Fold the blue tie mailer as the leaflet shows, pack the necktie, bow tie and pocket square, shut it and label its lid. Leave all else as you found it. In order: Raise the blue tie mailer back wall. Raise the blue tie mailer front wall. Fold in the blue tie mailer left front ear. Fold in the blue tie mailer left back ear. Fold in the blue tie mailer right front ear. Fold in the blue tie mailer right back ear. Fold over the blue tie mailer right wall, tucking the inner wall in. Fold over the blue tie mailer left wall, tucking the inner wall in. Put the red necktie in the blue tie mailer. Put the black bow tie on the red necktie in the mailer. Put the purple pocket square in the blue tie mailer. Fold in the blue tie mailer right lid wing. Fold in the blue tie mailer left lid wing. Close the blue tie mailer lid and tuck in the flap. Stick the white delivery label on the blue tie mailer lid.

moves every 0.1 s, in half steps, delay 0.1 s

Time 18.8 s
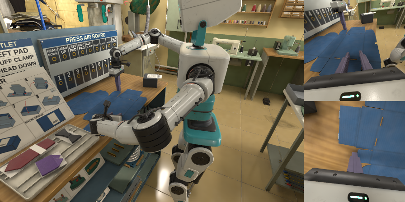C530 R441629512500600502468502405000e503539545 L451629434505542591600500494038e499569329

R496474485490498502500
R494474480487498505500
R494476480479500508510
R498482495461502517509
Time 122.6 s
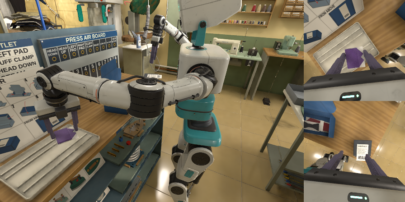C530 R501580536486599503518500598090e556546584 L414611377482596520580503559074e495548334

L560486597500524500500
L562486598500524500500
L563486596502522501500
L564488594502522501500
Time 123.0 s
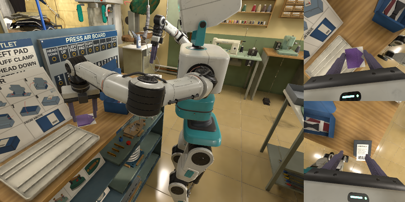C530 R501580536486599503518500598090e556546584 L429607401485596522590504543074e494546335

L564488594500522500500e486478520
L564490594499522502500
L564492594499522502500
L561494595502522501500
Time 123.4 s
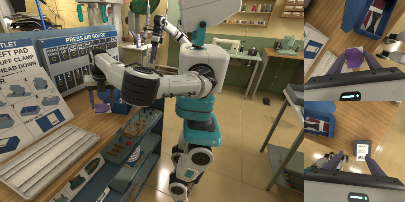C530 R501580536486599503518500598090e556546584 L443605422487596524596506527074e490541341

L558496596502522501500
L555498599502522501500e465482559
L547502602499522502500e463478573
L541504606499524502500e462484584
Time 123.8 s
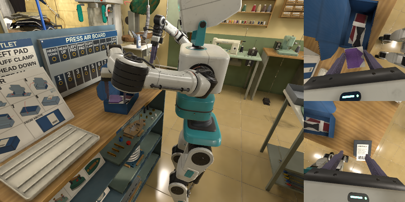C530 R501580536486599503518500598090e556545584 L455605444490596525599507510074e481537355

L530508609501522503500e463492591
L520512611501522503500e468498596
L511514612501522503500e474502601
L505516611501522503500
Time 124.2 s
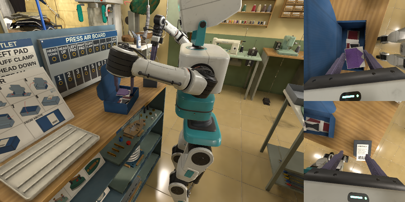C530 R501580536486599503518500598090e556545584 L460607466493596526599509495074e475536371

L502516607501520503500
L499514595503518504500
L498508561503512504500
L496502527502506501500
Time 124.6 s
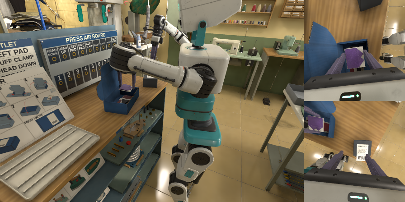C530 R501580536486599503518500598090e556546584 L461610489496596527597510479074e472540396

L497500507
hold
hold
L497530501
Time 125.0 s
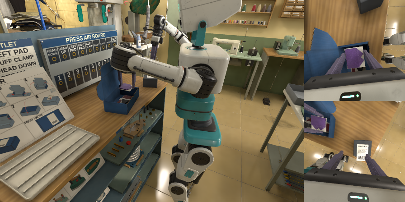C530 R501580536486599503518500598090e556546584 L460610490496596527597510479074e472540397

L496560500
L495568502
L496560503
L499544502
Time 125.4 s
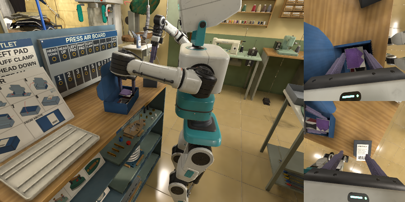C530 R501580536486599503518500598090e556546584 L459624490496596527597510479074e471547398

L500528500499500502511
L501514498
hold
hold
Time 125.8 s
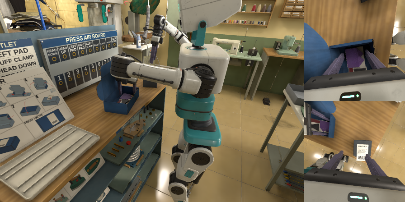C530 R501580536486599503518500598090e556546584 L460628490496596527597511479085e471549399

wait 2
R469500492488524492500 L502470501
R437500483478548485487 L503436499
R428502479475556482500 L504412495503500499500
R428500479475556482473 L508400484507498499497e509450462
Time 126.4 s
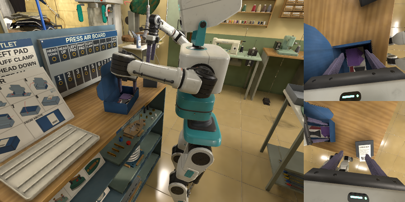C530 R492580533494600494541508591090e547544581 L460619490495596527597511479085e471543397

R428498479475556484500 L510410445520496496500e507466401
R428498479475558484469 L509434407530496492500e511500341
R426500478475558484500 L505450383533502482500e523532325
R426500478475556484488 L500456378527506475471
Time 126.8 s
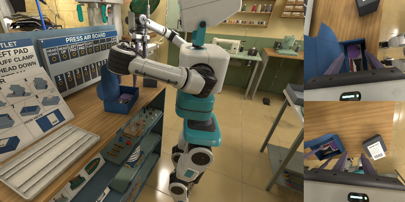C530 R476580529502597475577514562049e536542577 L462600475498590543598511483082e475541367

R428502484475556484500 L487456383523508475500
R428502484475556484500 L473456388517506479477
R427500481474556485500 L453456394508504488500
R429502482476558486500e481502489 L434456402
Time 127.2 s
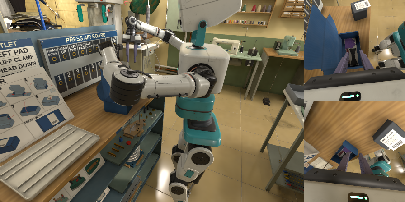C530 R460580524501590456597510521037e528544573 L458590450513581557598499480038e484549345

R434512480476558484500 L415458418
R443520475476552484500 L402464436
R466516484485532490500 L399488461e473490543
R488504497 L408508485498500499497e467492555
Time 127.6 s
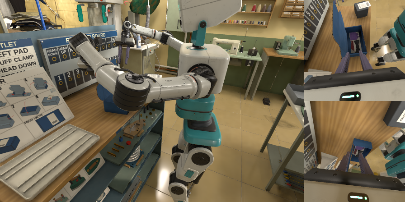C530 R448583520492582444599498483037e525546571 L442582434514581557598498479038e484548346

L440512496
L472508498
L489506499
L496504500
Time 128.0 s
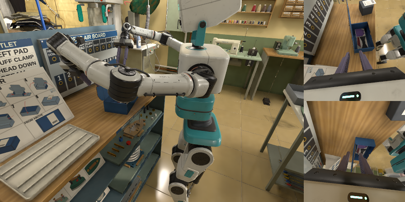C530 R446583519490581442598497479037e525546571 L428583432515581557598497478035e479547354

hold
hold
hold
hold
R497524483500500500494 L504522515500500500496
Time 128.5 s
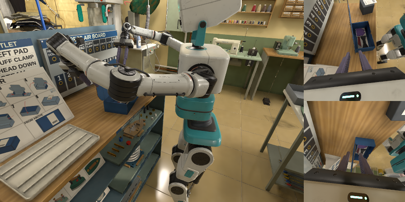C530 R446583519490581442598497479037e525546571 L428583432514581557598498479035e479547354

R494546466500500500489 L510544531502500501491
R494554462 L512554536
R495548464499500502463 L509550533500500500465
R497530479 L506530520
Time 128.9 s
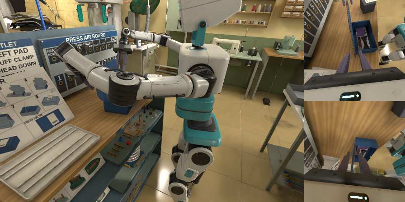C530 R445594512490581442598498479012e524550571 L430594439514581557598498478019e478552355

R499510493
L502500501
hold
hold
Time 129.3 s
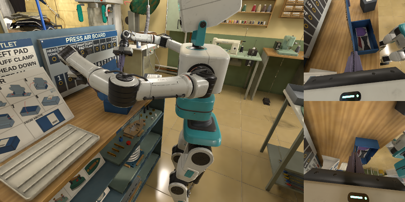C530 R445595511489581442598498479002e524551571 L430595440514581557598498479002e478552355

R501502498500506500500 L502500501500494500500
R509502495502534501500 L509500500500466500500
R518502491502564501500 L520500500497436501500
R523502484503574499500e570478533 L527500504497426501500e549472435
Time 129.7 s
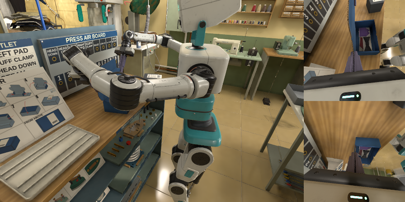C530 R446595511479581445592498461002e527550574 L431595440503581558600498497002e480552350

R519502483501572498500e551464518 L526500506498428499500e539458459
R515502483501570498500 L522500510499432497500e524458483
R513502482501568498500 L518500513499434497500
R511502481502566496500 L517500515497434496500
